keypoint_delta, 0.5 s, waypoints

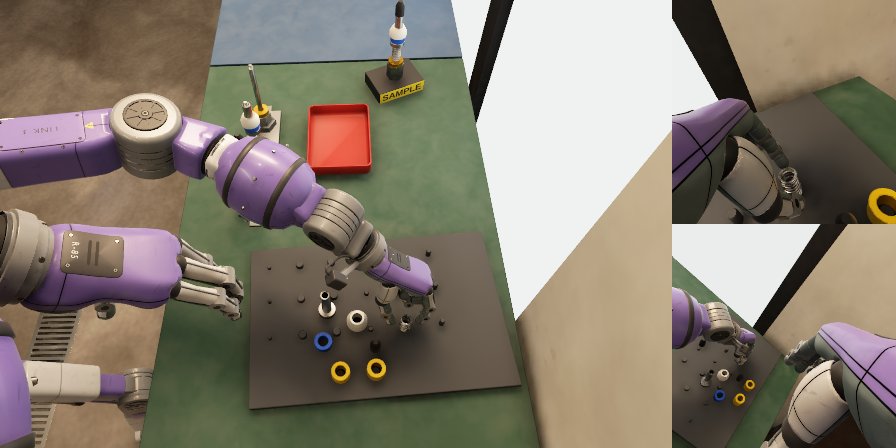R -175 424 175, 0 100 0, 98 0 18, 96, tips 15 -12 123, 21 106 124, 4 106 125, -13 107 122. L 83 758 270, 3 94 -34, -100 3 0, 17, tips 15 -24 125, 15 -69 125, 6 -44 75, -10 -40 66. Base. Camera 806, -3 86 51, 100 4 0

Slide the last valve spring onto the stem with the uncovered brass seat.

R500500500 L500500500510500500491501500t500493500i500507500m500500500r500500500 B500500500
